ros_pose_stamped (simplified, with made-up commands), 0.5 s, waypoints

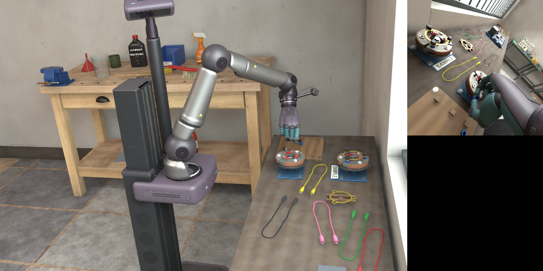R 451 191 82, 0 0 -100, 20 -98 0, 2, tips 18 34 106, 19 58 108, 6 44 66, -10 42 58, -22 41 53. Base. Camera 662 -1427 829, -31 87 -39, 95 29 -10
pose: {position: {x: 0.4510, y: 0.1910, z: 0.0820}, orientation: {x: -0.995, y: -0.098, z: -0.001, w: 0.000}}
gripper: {position: 0.0025}
thumb: {thumb_x: 0.0176, thumb_y: 0.0337, thumb_z: 0.1061}
index: {index_x: 0.0186, index_y: 0.0583, index_z: 0.1079}
middle: {middle_x: 0.0063, middle_y: 0.0440, middle_z: 0.0658}
ring: {ring_x: -0.0101, ring_y: 0.0419, ring_z: 0.0582}
little: {little_x: -0.0218, little_y: 0.0414, little_z: 0.0530}
base: {forward: 0.0000, left: 0.0000, turn_left: 0.000}

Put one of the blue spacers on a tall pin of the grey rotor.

pose: {position: {x: 0.4831, y: 0.1121, z: 0.0791}, orientation: {x: -0.995, y: -0.098, z: -0.001, w: -0.001}}
gripper: {position: 0.0000}
thumb: {thumb_x: 0.0186, thumb_y: 0.0367, thumb_z: 0.1047}
index: {index_x: 0.0192, index_y: 0.0545, index_z: 0.1059}
middle: {middle_x: 0.0063, middle_y: 0.0440, middle_z: 0.0666}
ring: {ring_x: -0.0105, ring_y: 0.0414, ring_z: 0.0585}
little: {little_x: -0.0214, little_y: 0.0414, little_z: 0.0529}
